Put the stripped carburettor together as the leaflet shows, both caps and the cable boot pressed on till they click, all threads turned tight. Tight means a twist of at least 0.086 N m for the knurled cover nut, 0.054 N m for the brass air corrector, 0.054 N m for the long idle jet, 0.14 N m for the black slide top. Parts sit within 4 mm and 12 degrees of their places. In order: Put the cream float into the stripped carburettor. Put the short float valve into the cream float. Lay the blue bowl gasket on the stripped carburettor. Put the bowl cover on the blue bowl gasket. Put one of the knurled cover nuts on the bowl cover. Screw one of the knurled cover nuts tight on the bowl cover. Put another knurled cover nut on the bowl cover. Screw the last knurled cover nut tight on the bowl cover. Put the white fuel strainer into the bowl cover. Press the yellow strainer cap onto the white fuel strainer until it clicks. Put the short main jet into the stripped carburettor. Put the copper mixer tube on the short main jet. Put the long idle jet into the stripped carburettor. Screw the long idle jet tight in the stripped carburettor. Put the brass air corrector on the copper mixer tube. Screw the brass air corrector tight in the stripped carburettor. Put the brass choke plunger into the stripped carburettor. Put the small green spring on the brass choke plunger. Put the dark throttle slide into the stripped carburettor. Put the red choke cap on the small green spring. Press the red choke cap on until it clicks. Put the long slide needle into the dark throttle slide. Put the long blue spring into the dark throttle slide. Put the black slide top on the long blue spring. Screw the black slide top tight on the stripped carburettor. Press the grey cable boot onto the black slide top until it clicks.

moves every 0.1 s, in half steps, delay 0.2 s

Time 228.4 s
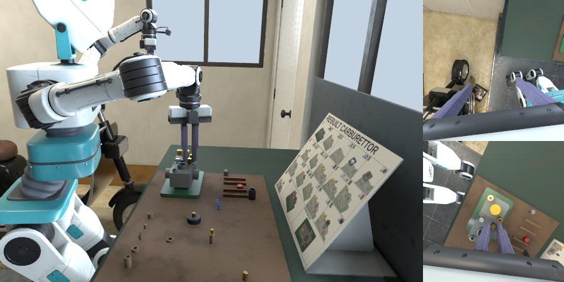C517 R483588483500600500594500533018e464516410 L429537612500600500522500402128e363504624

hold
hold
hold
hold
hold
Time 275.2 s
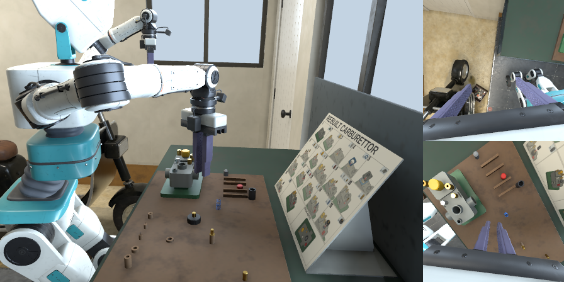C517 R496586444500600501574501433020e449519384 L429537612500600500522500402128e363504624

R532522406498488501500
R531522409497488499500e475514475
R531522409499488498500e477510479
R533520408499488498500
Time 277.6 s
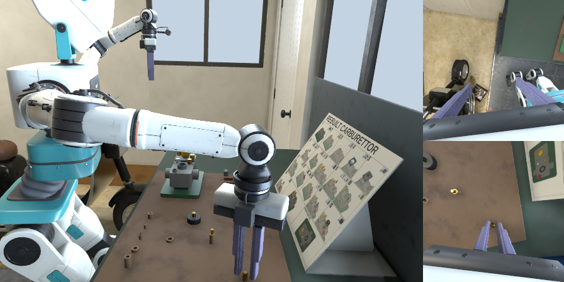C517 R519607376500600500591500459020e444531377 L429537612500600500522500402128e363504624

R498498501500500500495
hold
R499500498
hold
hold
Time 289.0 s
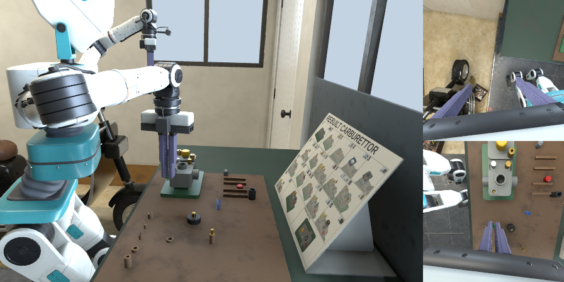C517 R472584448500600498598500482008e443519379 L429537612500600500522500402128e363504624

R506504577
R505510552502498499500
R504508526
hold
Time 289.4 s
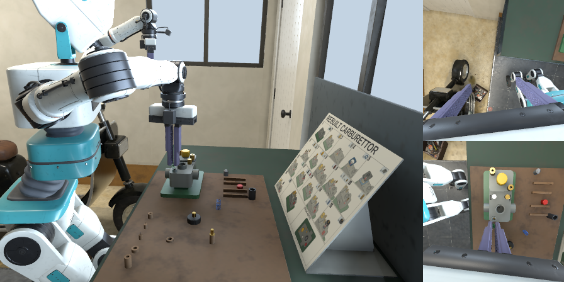C517 R473585465500600499599500483008e454513393 L429537612500600500522500402128e363504624

hold
R500500500502500499500
R500502500
R500512500
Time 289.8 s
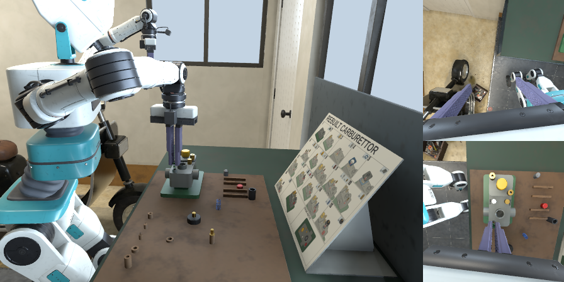C517 R473585466500600500599500483008e454513393 L429537612500600500522500402128e363504624

R500522500
R500516500
R501510497500500500505
hold
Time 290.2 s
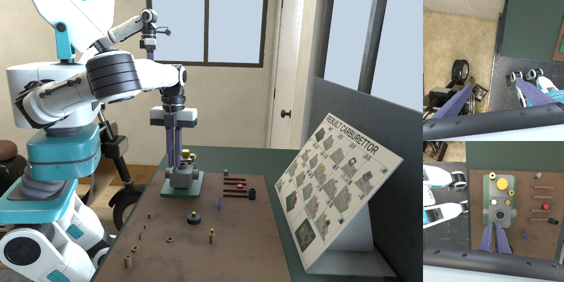C517 R473587466501600500599500483009e455514393 L428537612500600500522500402128e363504624

hold
hold
hold
hold
hold
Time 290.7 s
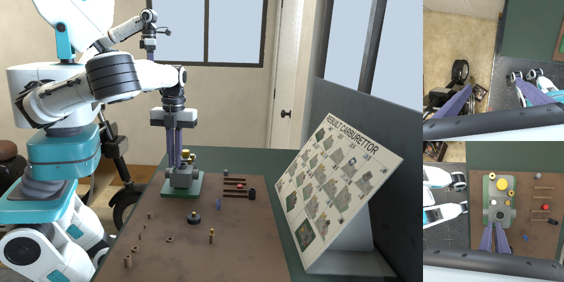C517 R473587466501600501599500483009e455514393 L429537612500600500522500402128e363504624

hold
hold
hold
hold
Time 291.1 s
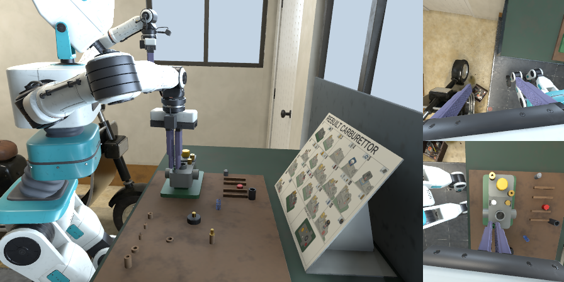C517 R473588466500600501599500483009e455515393 L429537612500600500522500402128e363504624

hold
R501502497
hold
R499502498
hold
R499500496
hold
R500500496
hold
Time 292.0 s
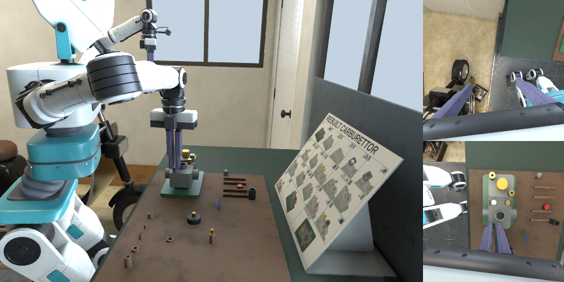C517 R473588466501600501599500483009e455515393 L429537612500600500522500402128e363504624

R499500498
hold
hold
hold
R499500498498500501510
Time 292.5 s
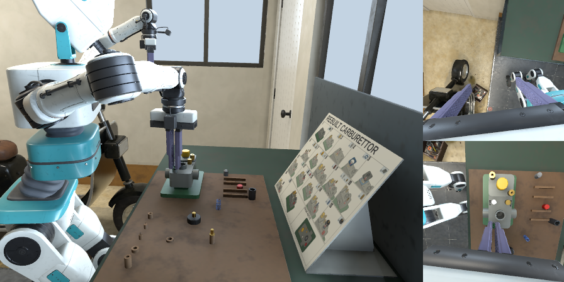C517 R473588466500600501599500483008e455515393 L429537612500600500522500402128e363504624

R499500498498500501506
hold
hold
hold
hold
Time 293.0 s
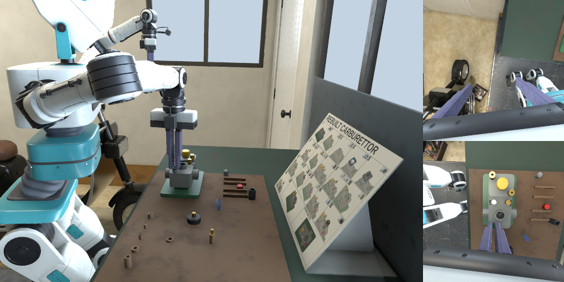C517 R473588466500600500599500483015e455515393 L429537612500600500522500402128e363504624

hold
hold
R513482499
R532468498500498500518
R559478498
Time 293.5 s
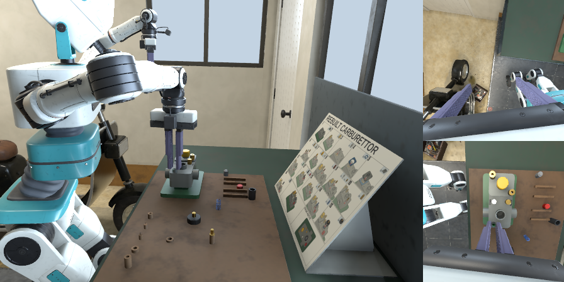C517 R474587466500600500599500483014e455514393 L429537612500600500522500402128e363504624

R586496494500498500500
R596510493500498500500e518506525
R598518492500498500500e520508529
R598524492499496498500e524514534
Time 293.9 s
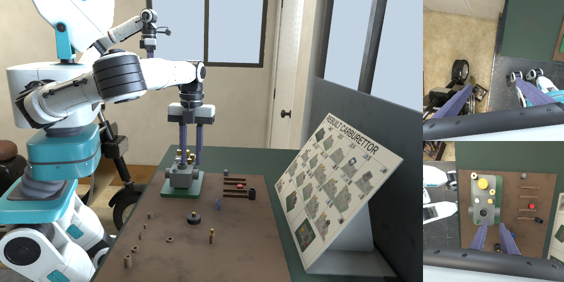C517 R491585465499600500599501485032e458515397 L429537612500600500522500402128e363504624

R598528492e525518537
R597530494501498497500e527522541
R594534493501498497500e527522547
R592536494
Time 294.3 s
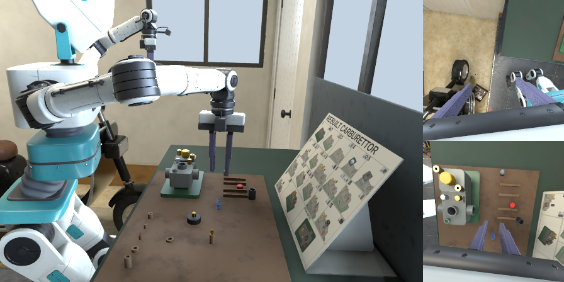C517 R512590463499600500599501487032e464519406 L429537612500600500522500402128e363504624

R584536495499496498500
R563532497
R542524497
R521514498
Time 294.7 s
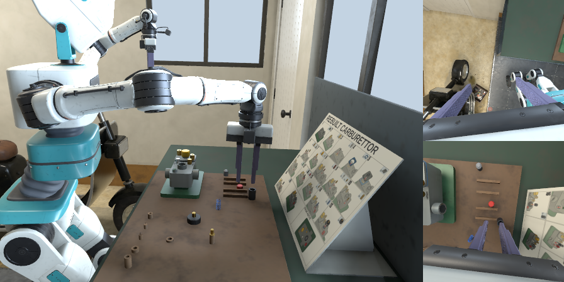C517 R530598462498600500599502489032e469525419 L429537612500600500522500402128e363504624

hold
R503500501
hold
hold
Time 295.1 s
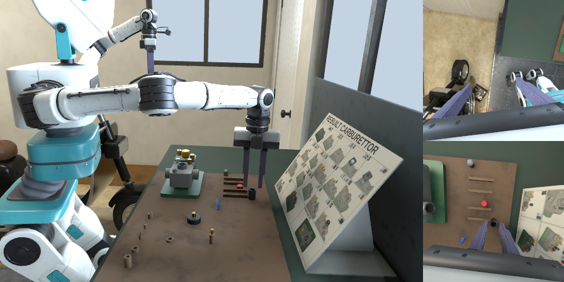C517 R532600461499600500599501489032e470526421 L429537612500600500522500402128e363504624

R500516500
R500530500
R500524500
hold
hold
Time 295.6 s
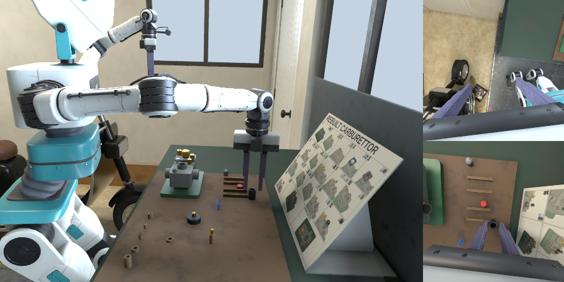C517 R532603461499600500599501489032e470528421 L429537612500600500522500402128e363504624

R500500500499500498495
R500500500
hold
R500500500501500502495
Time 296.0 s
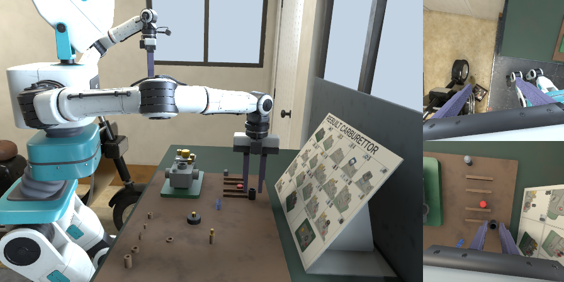C517 R532604462500600500599500489032e470528420 L429537612500600500522500402128e363504624

R500500500501500502495
R498500501500500500495
R500500500499500498495
hold
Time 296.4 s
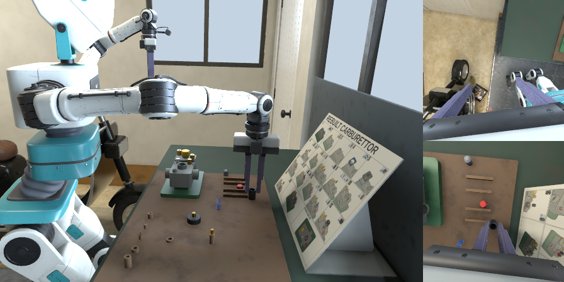C517 R532604462500600500599500489022e470528421 L429537612500600500522500402128e363504624

R500500500500500500495
hold
hold
R500486500
R498470501
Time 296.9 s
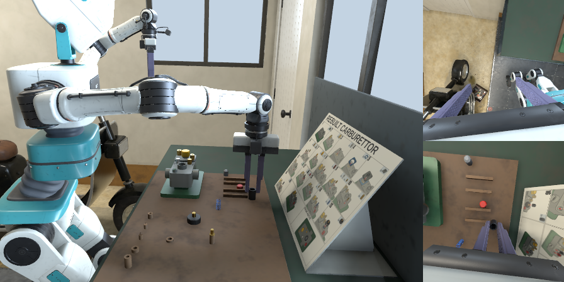C517 R532604462500600500599500489021e470528420 L429537612500600500522500402128e363504624

R484450504
R468436506500498500500
R448436510
R430446514501498502500
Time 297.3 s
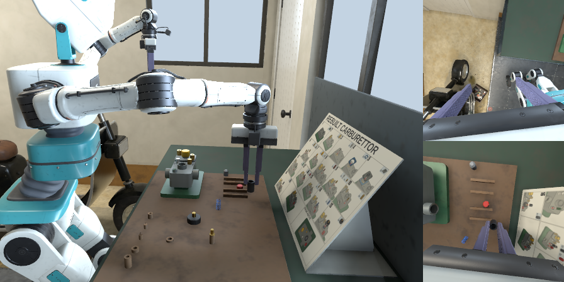C517 R529594462501600500599499490021e468523417 L429537612500600500522500402128e363504624

R421456518
R415462518
R411468520499498503500e480474471
R411474520e480474476
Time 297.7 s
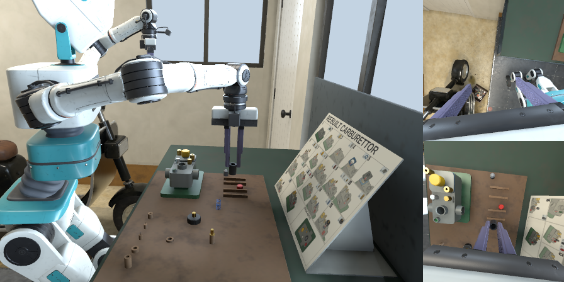C517 R512583466501600500600499491021e464516408 L429537612500600500522500402128e363504624

R409480520501498504500e482480477
R409486520501498504500e486488480
R411492520e488488485
R417500519e490488491
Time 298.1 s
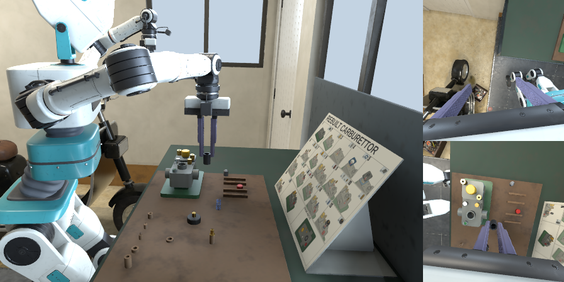C517 R492578470501600500600499492021e459511402 L429537612500600500522500402128e363504624

R439508515501498502500
R462514508
R482512503
hold
